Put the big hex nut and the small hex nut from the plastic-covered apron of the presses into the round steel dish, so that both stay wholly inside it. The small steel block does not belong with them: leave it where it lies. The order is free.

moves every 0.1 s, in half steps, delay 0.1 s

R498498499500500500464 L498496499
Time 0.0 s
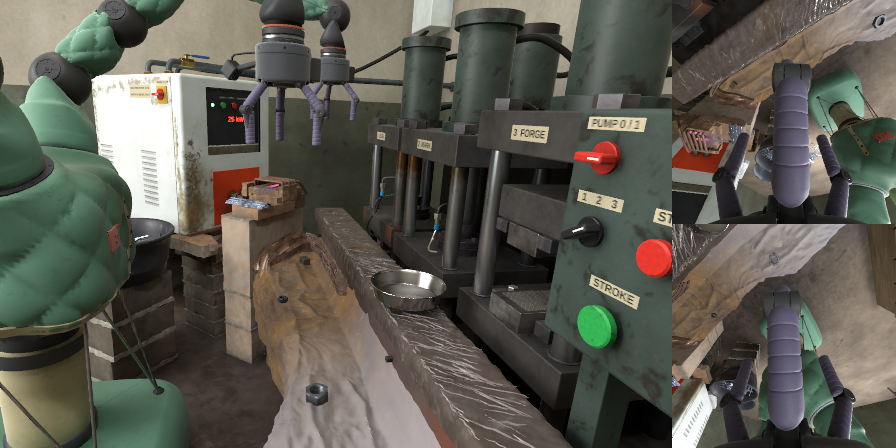C515 R482514421500600500519500402102e413411387 L500506529500600500519500402102e414427525

R500516500500498500500
R506544501500496500500
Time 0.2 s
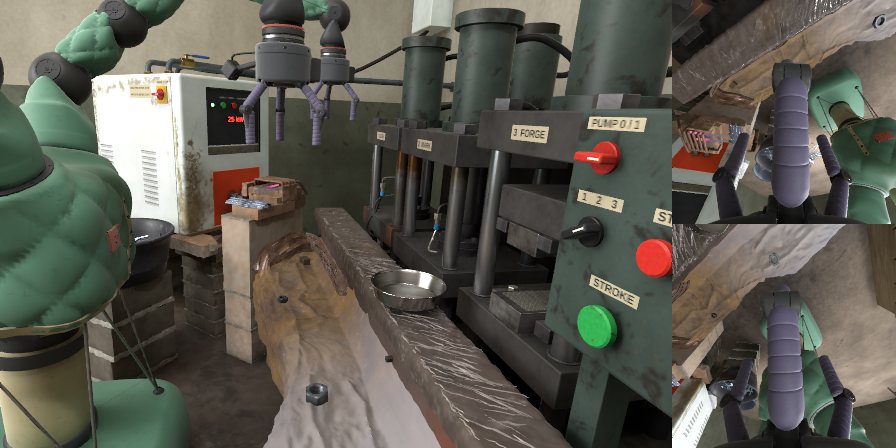C515 R482515421500600500519500402102e413411387 L500506529500600500519500402102e414427524

R512580502500492500500
R520610504501490498500
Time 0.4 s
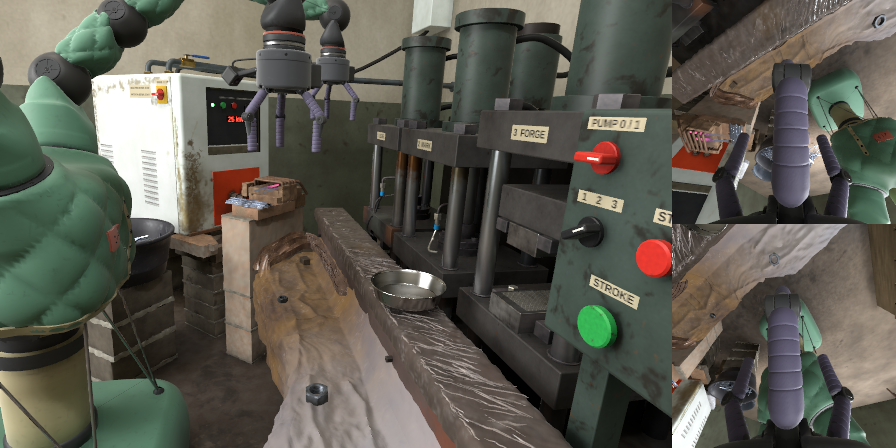C515 R482518422500600500520500402093e414412387 L500506529500600500519500402102e414427524

R523630504499488497500 L497498501
R523640504499486497500
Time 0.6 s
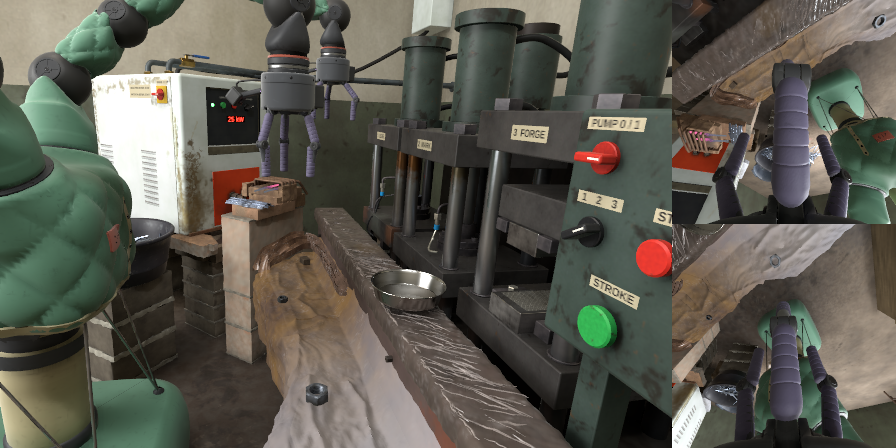C515 R485530422500600500524500403066e422417389 L500506529500600500519500402102e414427524

R523644504499482497500
R523646504500482496500
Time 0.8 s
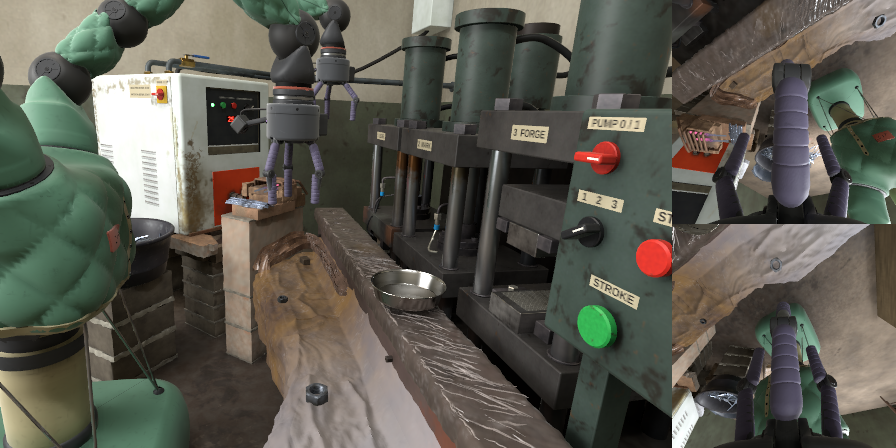C515 R486538422500600500527500404066e425420390 L500506529500600500519500402102e414427525

R525646505500480496500
R525646505500480496500
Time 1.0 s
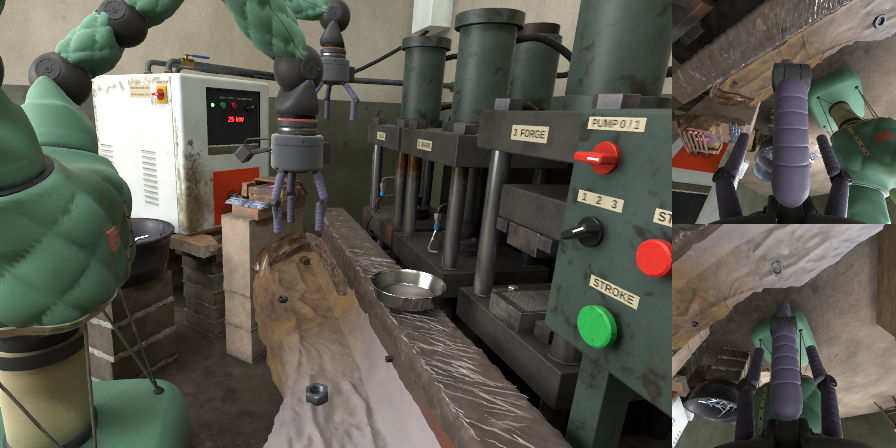C515 R489553422501600500533499406066e435429392 L500506529500600500519500402102e414427525

R525646505500480496500
R525646505500480496500
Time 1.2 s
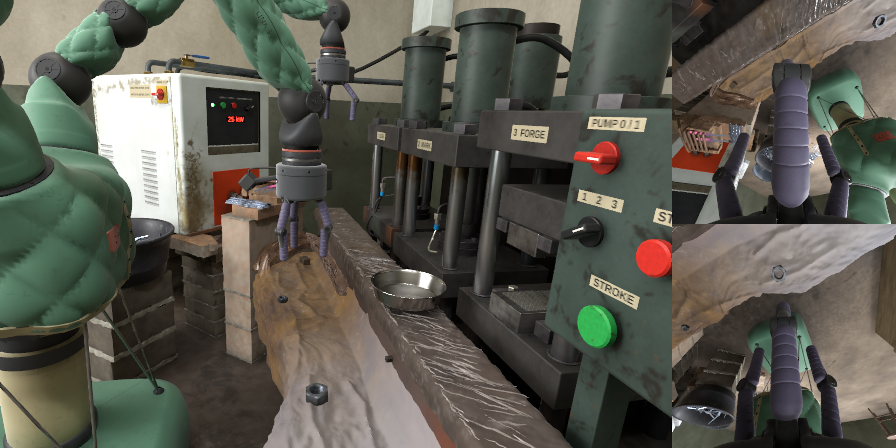C515 R491564423501600500538499408066e441437393 L500506529500600500519500402102e414427525

R525646505500480496500
R526644503500480496500
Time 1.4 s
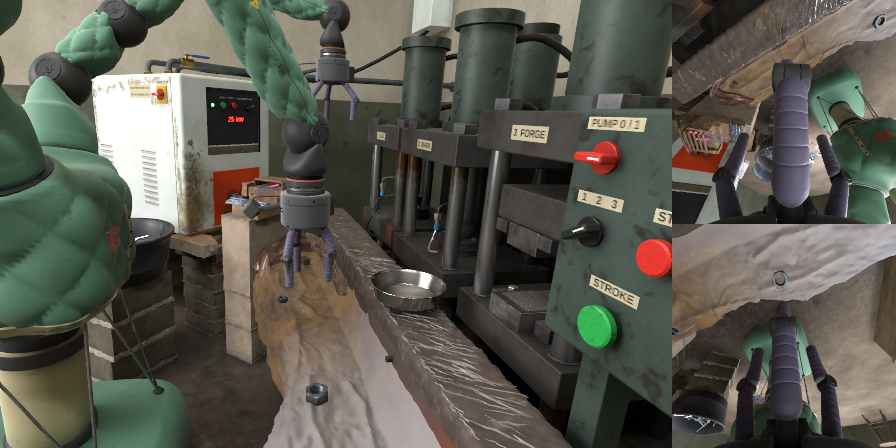C515 R492573423502600500542499409066e443441394 L500506529500600500519500402102e414427525

R525646505499480497500
R525646505499482497500
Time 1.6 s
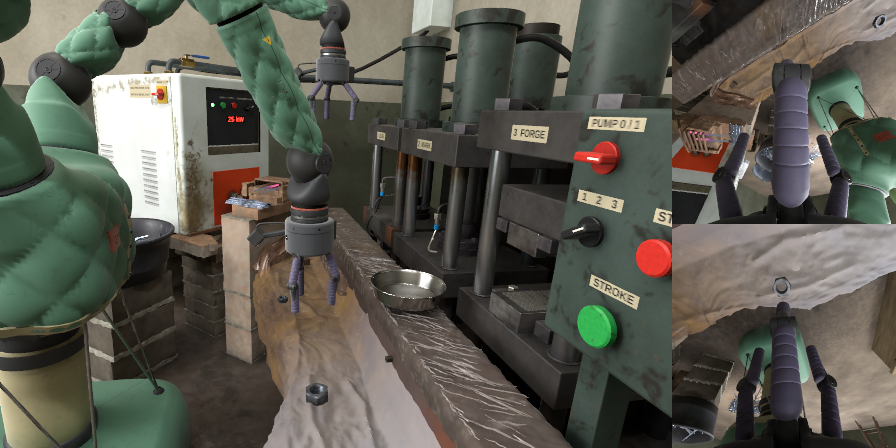C515 R494585423502600500547499412066e448450395 L500506529500600500519500402102e414427525

R522642505501484498500
R519638503502486497500
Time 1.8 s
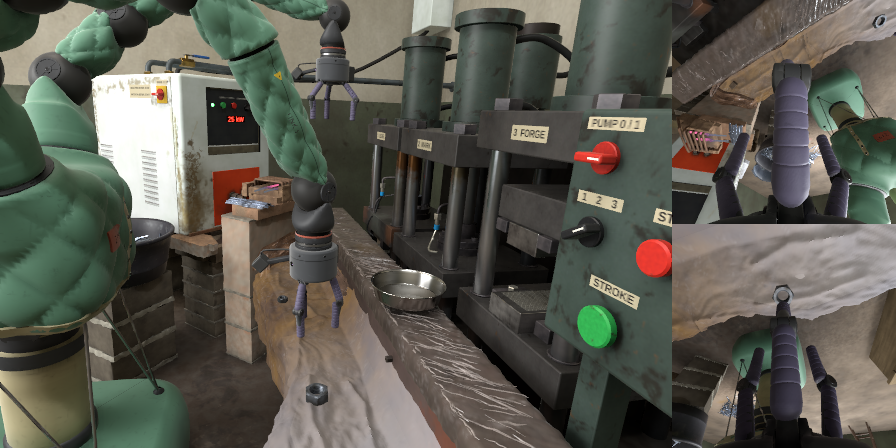C515 R497599424502600500552499414066e454465397 L500506529500600500519500402102e414427525

R513620501500488496500
R509596500
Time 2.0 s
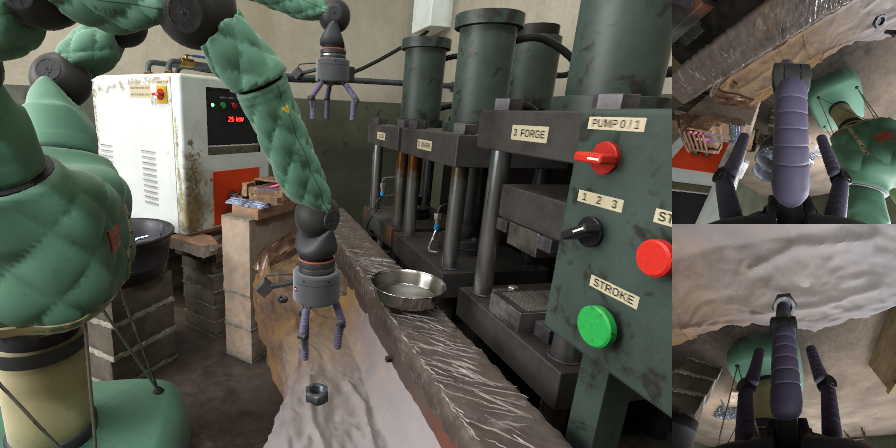C515 R498607424502600501554499416066e456470398 L500506529500600500519500402102e414427525

R504564500
R503534499
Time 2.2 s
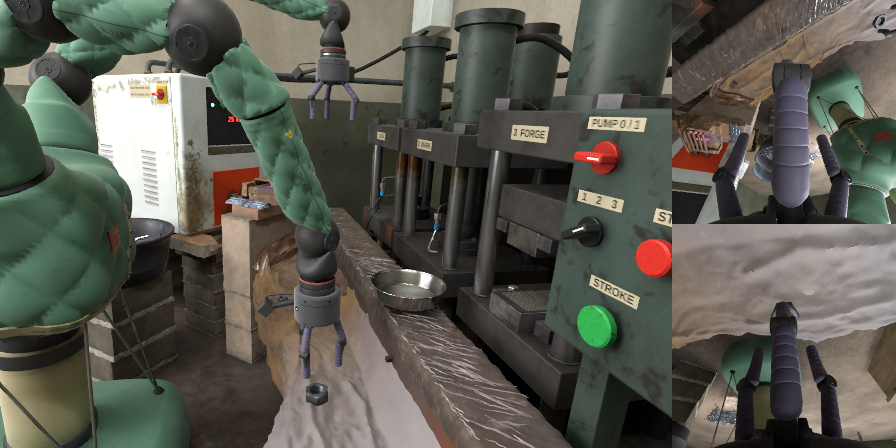C515 R499616424503600500556499417066e458481399 L500506529500600500519500402102e414427525

R503514499
hold
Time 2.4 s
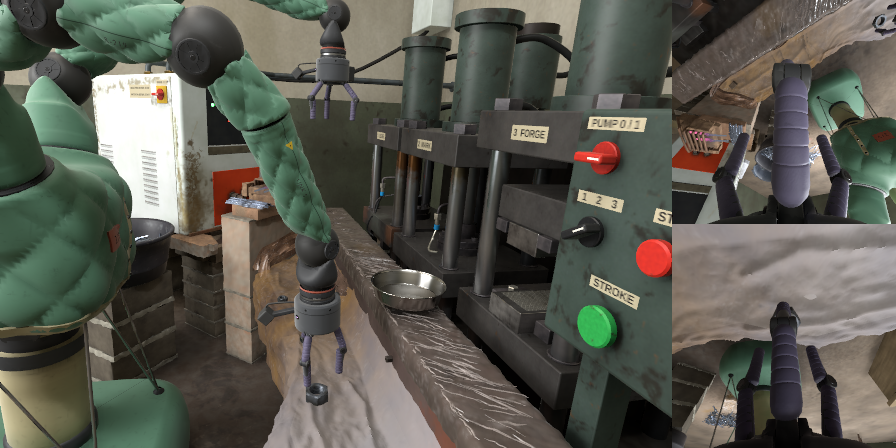C515 R499618424503600500556498417066e458482399 L500506529500600500519500402102e414427525

hold
hold
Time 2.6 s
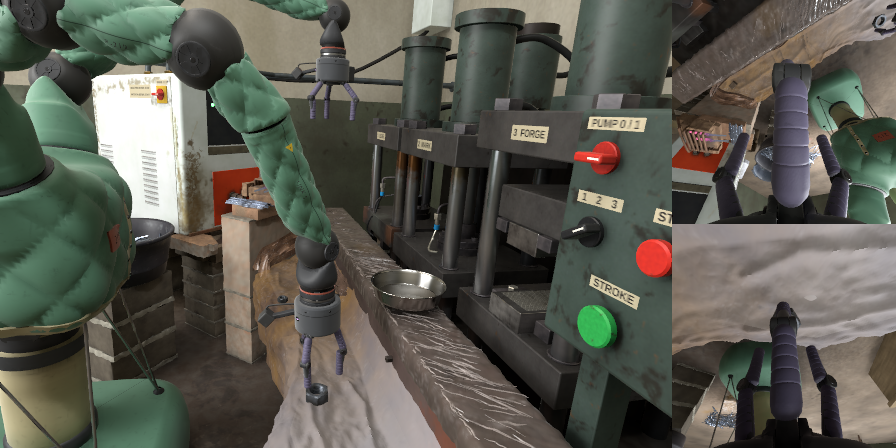C515 R499619424504600500556498417066e458483399 L500506529500600500519500402102e414427525

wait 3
R498494499
hold
hold
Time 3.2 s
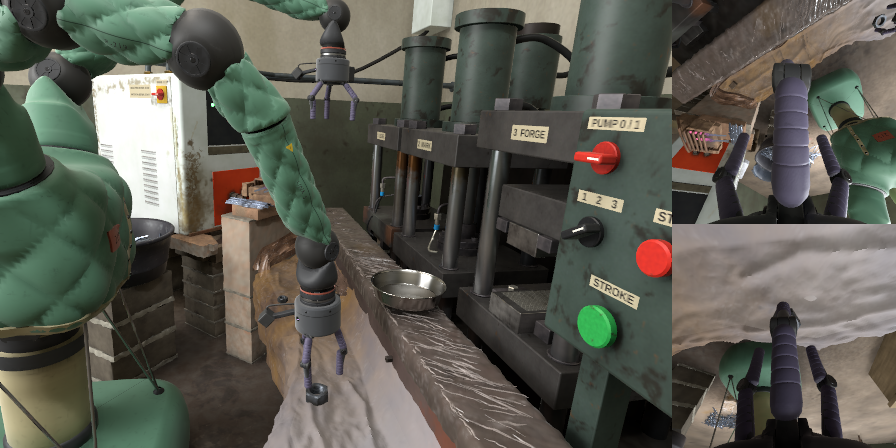C515 R499619424504600500556498417066e458483399 L500506529500600500519500402102e414427525

hold
R496500500
R496518500500498500500
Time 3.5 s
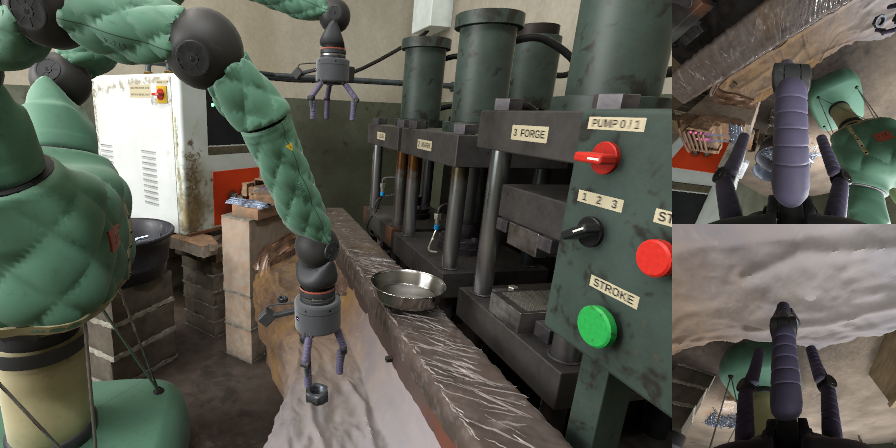C515 R499618424504600500556498417066e458483399 L500506529500600500519500402102e414427525

R494538499502496501500
R495552497
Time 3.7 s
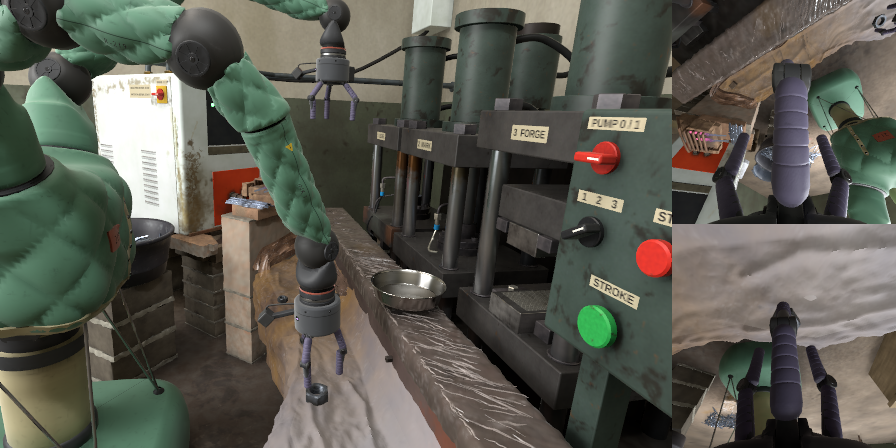C515 R499620424504600500557498418066e458485399 L500506529500600500519500402102e414427525

R497554498
R498544499
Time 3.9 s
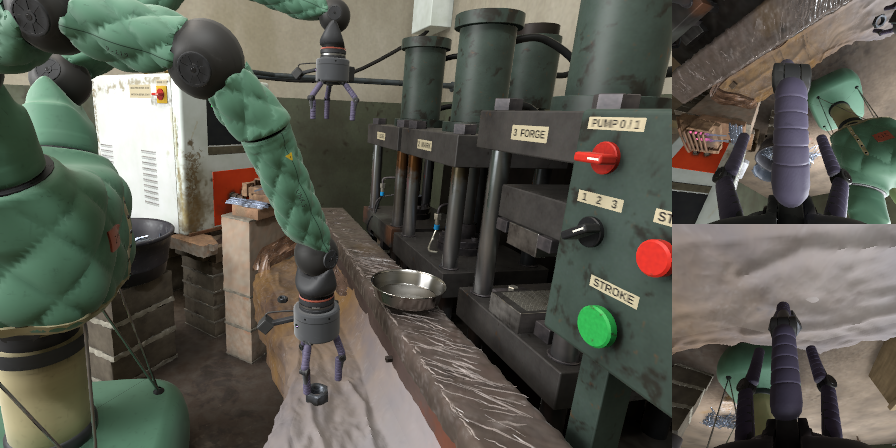C515 R498624424503600501558499418066e458489399 L500506529500600500519500402102e414427525

R500534500
hold
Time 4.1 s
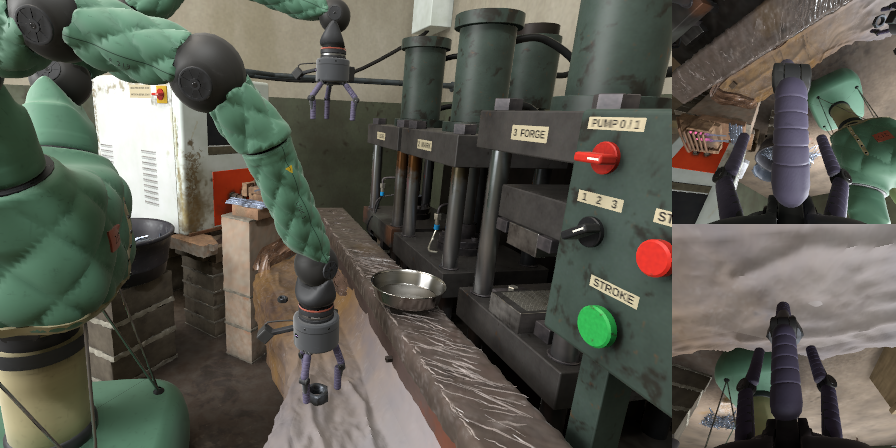C515 R498627424503600501558499418066e458491399 L500506529500600500519500402102e414427525

R500508500
hold
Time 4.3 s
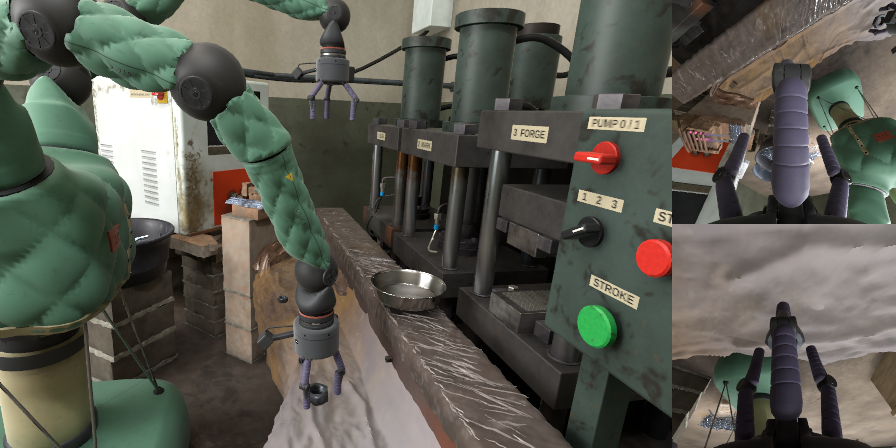C515 R499629424503600501558499418066e458493399 L500506529500600500519500402102e414427525

R497504501498500499463
hold
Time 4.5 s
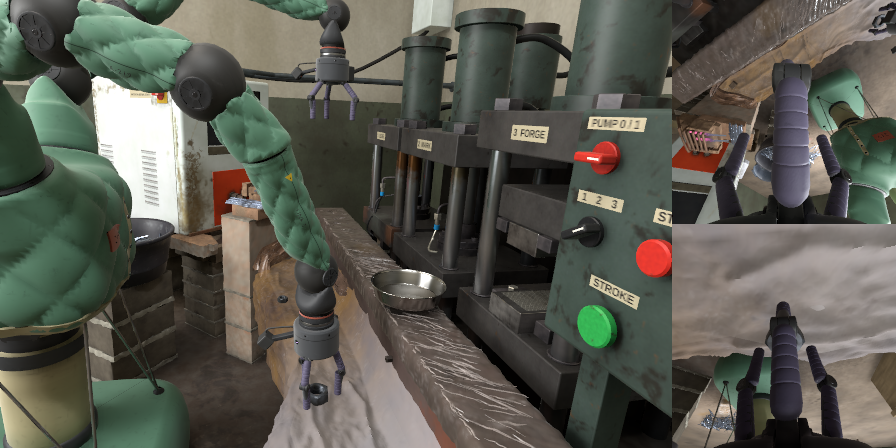C515 R499629424503600501558499418066e458493399 L500506529500600500519500402102e414427525

hold
hold
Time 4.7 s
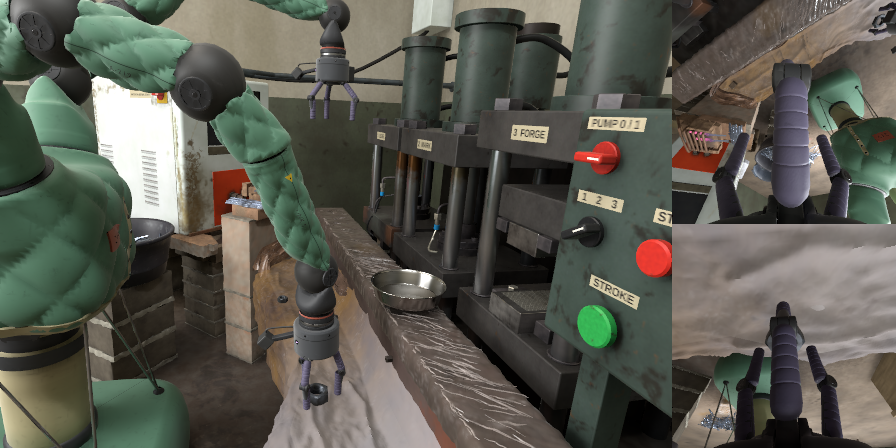C515 R499629424503600501558499418066e458493399 L500506529500600500519500402102e414427525

hold
hold
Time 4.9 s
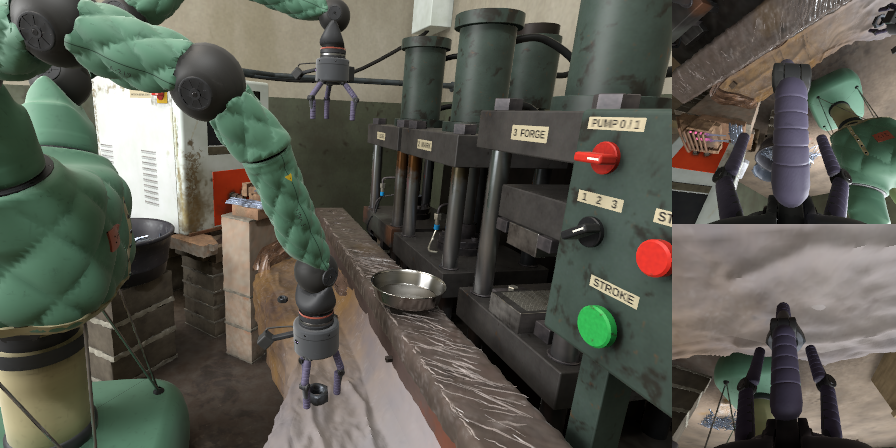C515 R498629424503600502558500418060e459493399 L500506529500600500519500402102e414427525

hold
hold
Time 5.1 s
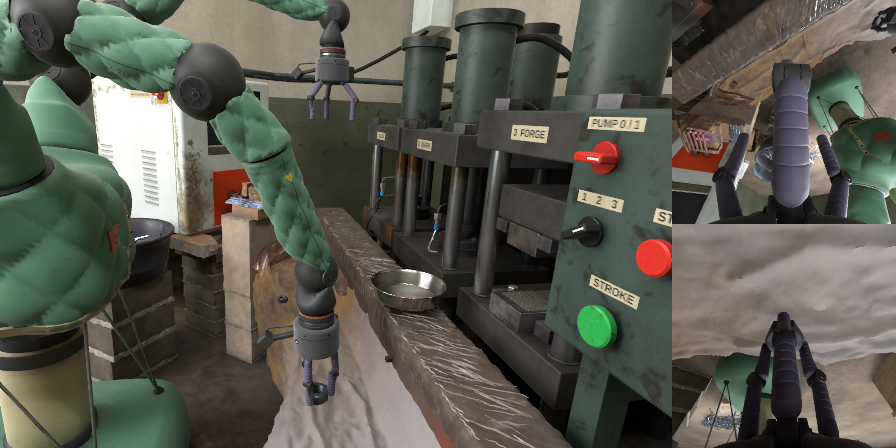C515 R499629424503600502558500418041e459493399 L500506529500600500519500402102e414427525

hold
hold
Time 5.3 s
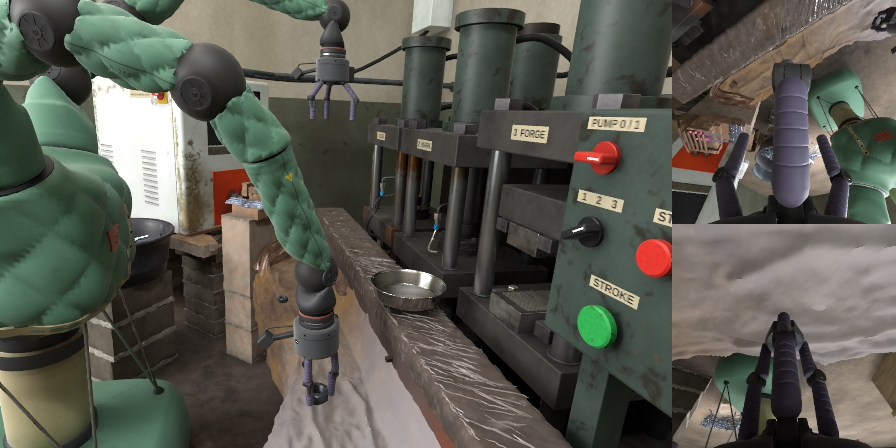C515 R499629424503600502558499418041e459493399 L500506529500600500519500402102e414427525

R498476499 L491526500500500500460
R500446500 L480556498500500500460
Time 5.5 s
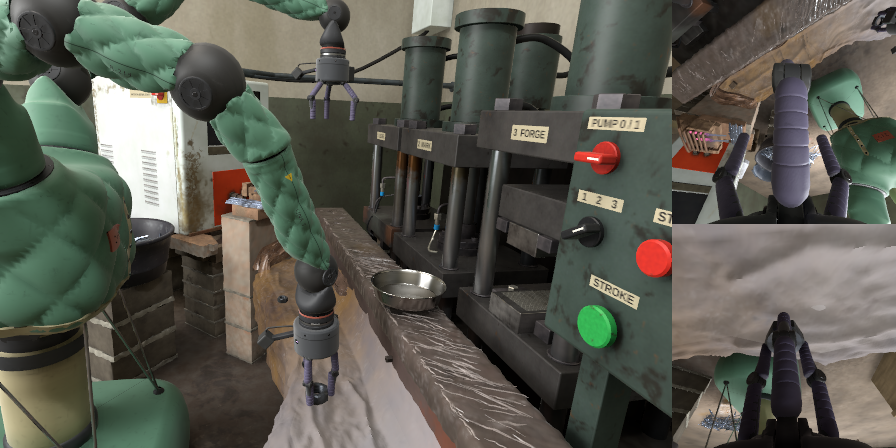C515 R499629424503600501558499418041e458493399 L500506529500600500519500402102e414427525

R506404506499498497500 L469594499500498500460
R514374512500496496500 L462614499
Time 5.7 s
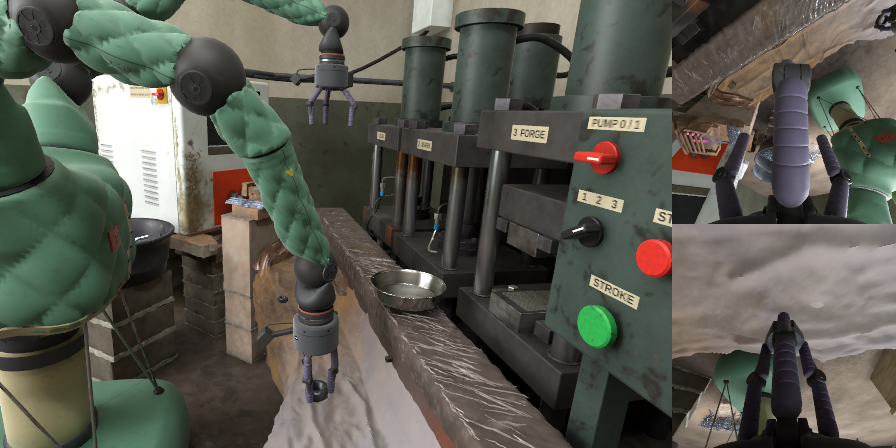C515 R499626424504600501558498418041e458491399 L499511529500600500519500402099e414427525

R521360521501494494500 L455630498501498498460
R528358527501494494500 L454638500501498498472
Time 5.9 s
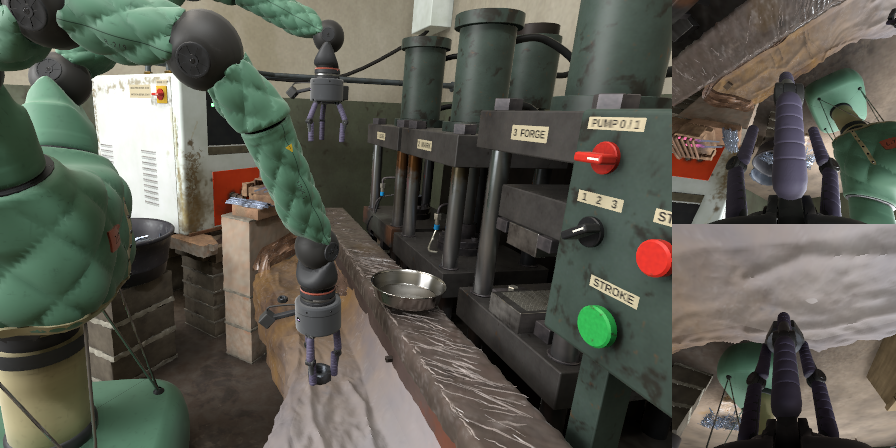C515 R500616425505600501558498419041e458483399 L496520529500600500520500402068e414428526

R533356532502492492500 L454640500
R538356535502492492500 L453640499500498496500
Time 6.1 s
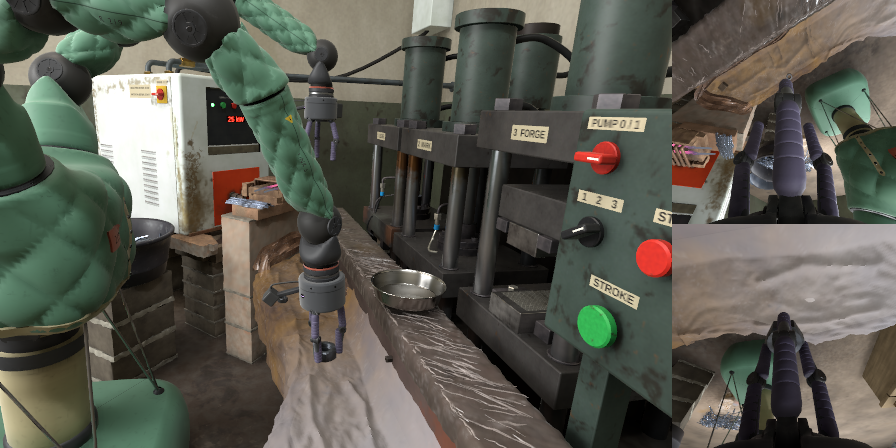C515 R502605427507600501560496420041e456474399 L493532529500600500520500402062e414429528

R545360539500492491500 L453642499
R556368543500492491500 L453640499
